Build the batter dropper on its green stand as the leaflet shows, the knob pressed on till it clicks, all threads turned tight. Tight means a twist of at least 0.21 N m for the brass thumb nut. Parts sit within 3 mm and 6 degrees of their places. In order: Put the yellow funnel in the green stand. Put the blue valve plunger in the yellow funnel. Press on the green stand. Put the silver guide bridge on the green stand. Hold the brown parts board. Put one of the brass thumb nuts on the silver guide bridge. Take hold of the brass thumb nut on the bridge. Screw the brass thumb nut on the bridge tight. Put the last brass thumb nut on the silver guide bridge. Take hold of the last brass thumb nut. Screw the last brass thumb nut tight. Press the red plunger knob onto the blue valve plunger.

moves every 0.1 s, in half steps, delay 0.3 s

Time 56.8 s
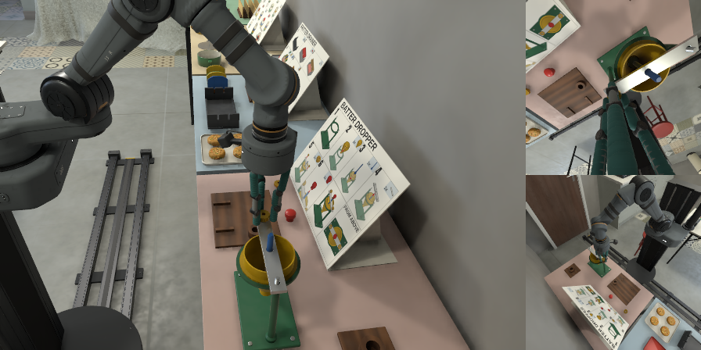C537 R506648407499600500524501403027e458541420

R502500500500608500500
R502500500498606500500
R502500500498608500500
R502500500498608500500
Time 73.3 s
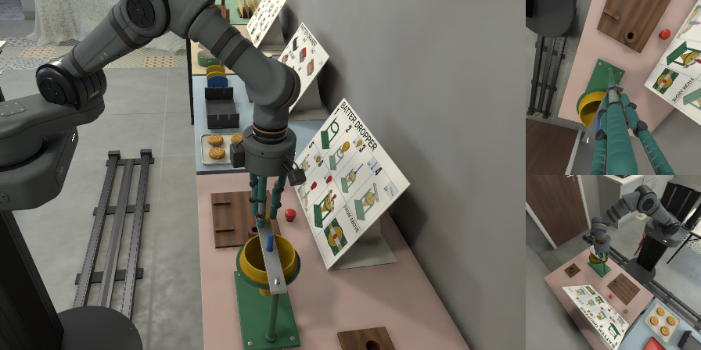C537 R506649407499600500522500598028e456549426

R502500502500476500500
R500500502500454500500
R500500500500424500500
R500500498502400500500
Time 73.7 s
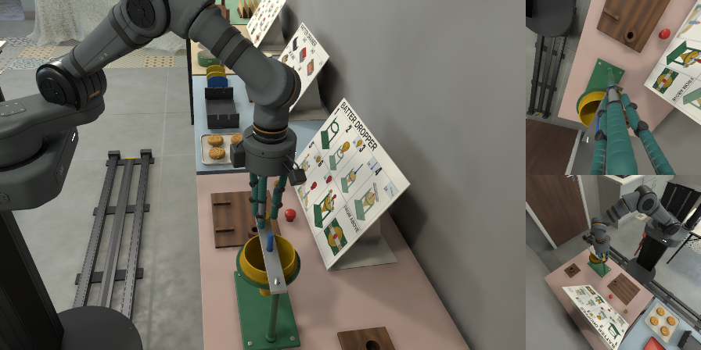C537 R506648407499600500521500598034e456549426

R500500500502390500500
R500500500500388500500e500494500
R498500502500388500500
R498500500502388500500
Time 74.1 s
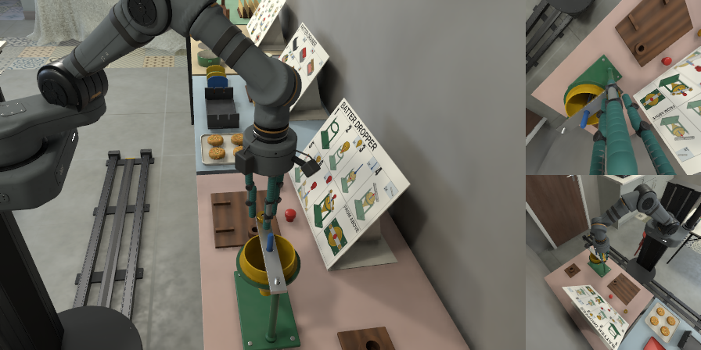C537 R506648407499600500459499591037e457547425

R500500498502388500500
R500500498502388498500
R500500500502388500500
R500500500502388500500
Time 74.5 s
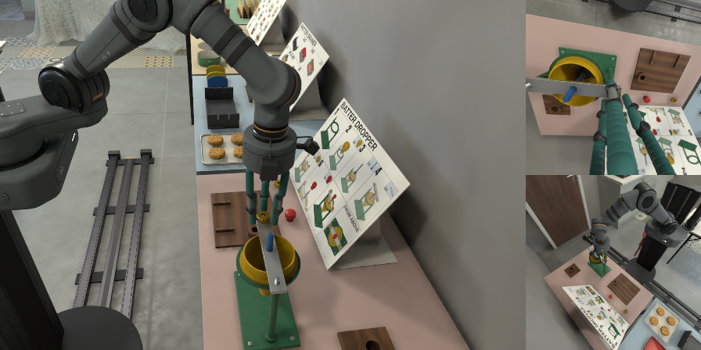C537 R506648407499600500405499531037e457546424

R500500500502388500500
R500500500502388498500
R500500500502388500500
R500500500500392500500
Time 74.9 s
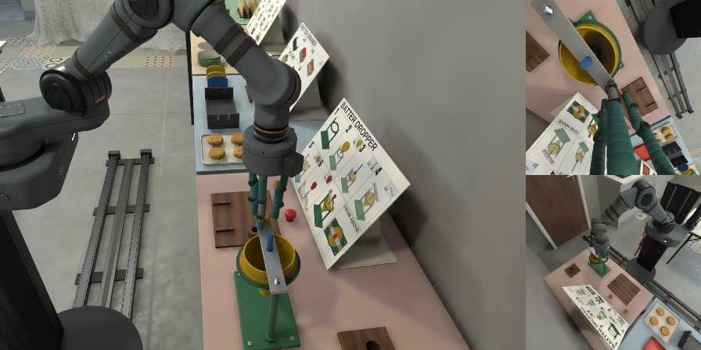C537 R506648407499600500408499460037e458544423

R500500500500410500500
R500500500502432500500
R500500500502462500500
hold
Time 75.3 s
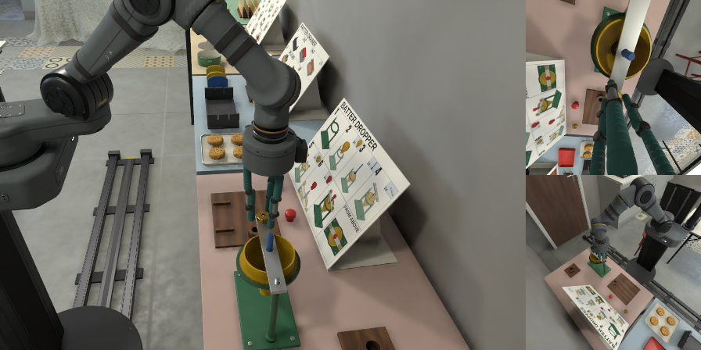C537 R506648407499600500476500403037e458542421

hold
hold
R500500500500502500463
hold
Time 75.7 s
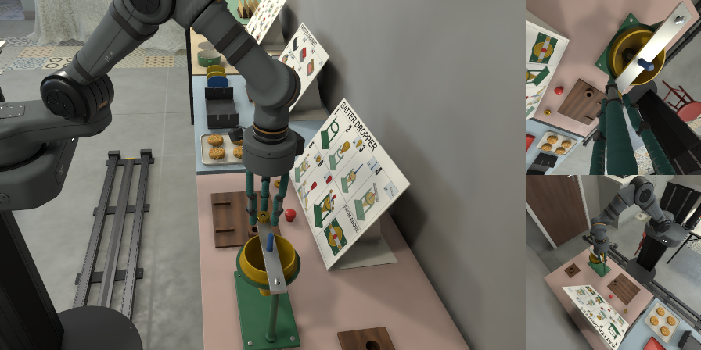C537 R506648407499600500500500400037e459542420

hold
R500500500500506500500
R502500500500522500500e498506508
R502500500500542500500
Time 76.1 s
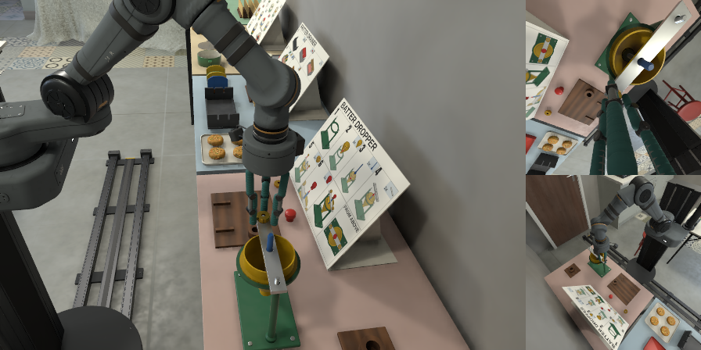C537 R506648407499600500499500400033e459542420

R502500500498570500500
R502500500498594500500
R502500500498606500500
R502500500498610500500
